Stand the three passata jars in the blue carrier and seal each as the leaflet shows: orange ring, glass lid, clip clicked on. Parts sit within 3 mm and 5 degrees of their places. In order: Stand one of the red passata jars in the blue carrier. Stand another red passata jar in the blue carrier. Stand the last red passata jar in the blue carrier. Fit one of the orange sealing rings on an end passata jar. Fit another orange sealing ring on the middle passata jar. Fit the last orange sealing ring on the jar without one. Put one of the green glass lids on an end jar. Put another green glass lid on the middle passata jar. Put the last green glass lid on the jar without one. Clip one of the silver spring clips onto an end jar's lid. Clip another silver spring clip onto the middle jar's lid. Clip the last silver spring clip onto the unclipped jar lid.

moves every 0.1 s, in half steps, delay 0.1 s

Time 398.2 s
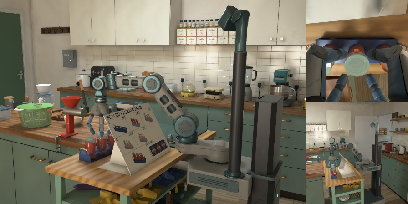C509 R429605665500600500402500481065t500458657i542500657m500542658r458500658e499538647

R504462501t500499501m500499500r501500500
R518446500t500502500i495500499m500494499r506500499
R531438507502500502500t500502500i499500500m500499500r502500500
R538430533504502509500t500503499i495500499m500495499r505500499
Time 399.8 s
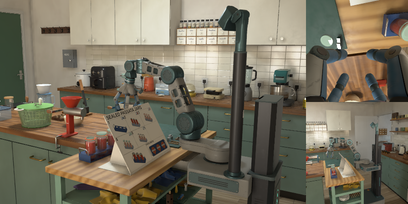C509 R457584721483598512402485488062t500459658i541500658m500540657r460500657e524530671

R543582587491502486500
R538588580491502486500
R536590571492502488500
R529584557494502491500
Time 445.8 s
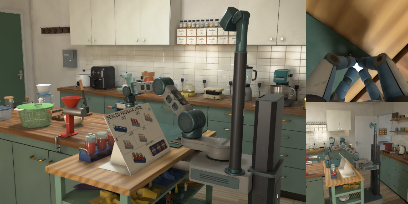C509 R462626743500600500423500564016t500483657i515500657m500519657r486500657e513547693

R497456495501502504500
R492456490504506511500
R480458477508512522500
R471460465509518533500
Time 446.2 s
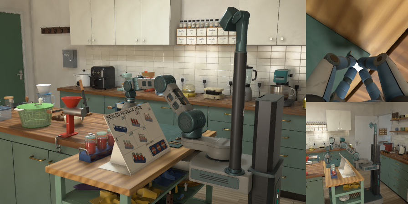C509 R461617742494600503426494567016t500483657i515500657m500519657r486500657e515543691

R465462452509524543500t500506497m500491496r506500497
R461462445508530549500
R460462440504532550500
R458462438496534548500
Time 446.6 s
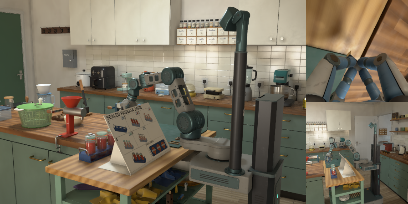C509 R452608731465593514446468578016t500484657i515500657m500519657r486500657e524531677

R459462432488536545500
R461460426481538539500
R462458420473540531500
R465460417466540523500
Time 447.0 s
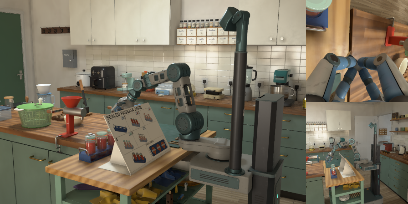C509 R442600717443580519481465592016t500484657i515500657m500519657r486500657e532525662

R467462413461540512500
R470466410459540501500i495500498r505500498
R472474410460540487500
R476482411462540476500
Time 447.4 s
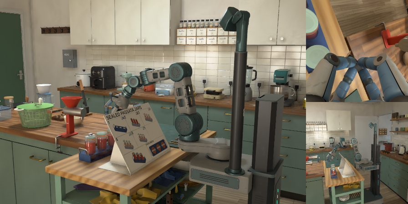C509 R435592697443581514513492599016t500484657i515500657m500519657r486500657e533524652

R479490416468538467500
R482496421474534460500
R481504424479532457500
R484510431483528455500
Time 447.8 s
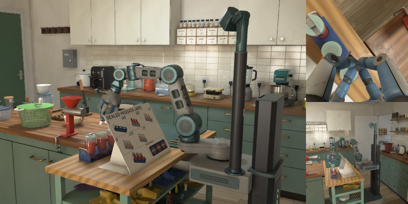C509 R432590680468594507539507592016t500484657i515500657m500519657r486500657e522527649

R487516438486522458500
R488518450491518465500e414560490
R491520465495510476500e437554480
R495520474497504487500e459538479
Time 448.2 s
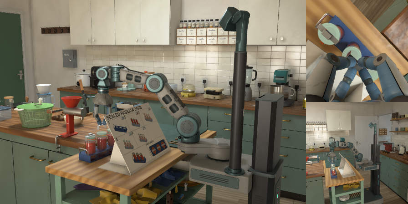C509 R429593667496600501555501584016t500484657i515500657m500519657r486500657e503537648

R498512489499502494500e480522490
hold
hold
hold
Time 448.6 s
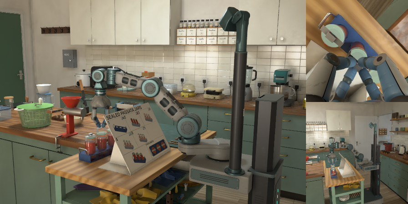C509 R429595665500600500556500583016t500484657i515500657m500519657r486500657e498543646

R500504500
R502508500
R502516498
R500520498
